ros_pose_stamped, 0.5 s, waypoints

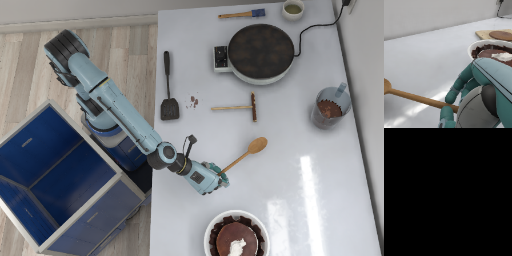R 361 -648 932, 53 -8 -84, -12 -99 2, 0, tips 21 42 129, 22 66 130, 8 52 79, -11 49 70, -26 48 63. Camera 111 -906 2212, 22 33 -92, 70 -71 -9
pose: {position: {x: 0.3614, y: -0.6477, z: 0.9322}, orientation: {x: 0.958, y: -0.054, z: 0.280, w: 0.028}}
gripper: {position: 0.0000}
thumb: {thumb_x: 0.0209, thumb_y: 0.0420, thumb_z: 0.1285}
index: {index_x: 0.0218, index_y: 0.0664, index_z: 0.1303}
middle: {middle_x: 0.0078, middle_y: 0.0518, middle_z: 0.0788}
ring: {ring_x: -0.0114, ring_y: 0.0489, ring_z: 0.0704}
little: {little_x: -0.0255, little_y: 0.0485, little_z: 0.0632}

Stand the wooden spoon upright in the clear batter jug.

pose: {position: {x: 0.4187, y: -0.6605, z: 1.0528}, orientation: {x: 0.981, y: 0.054, z: 0.156, w: 0.105}}
thumb: {thumb_x: 0.0219, thumb_y: 0.0519, thumb_z: 0.1236}
index: {index_x: 0.0239, index_y: 0.0583, index_z: 0.1253}
middle: {middle_x: 0.0078, middle_y: 0.0531, middle_z: 0.0744}
ring: {ring_x: -0.0121, ring_y: 0.0516, ring_z: 0.0669}
little: {little_x: -0.0253, little_y: 0.0486, little_z: 0.0622}
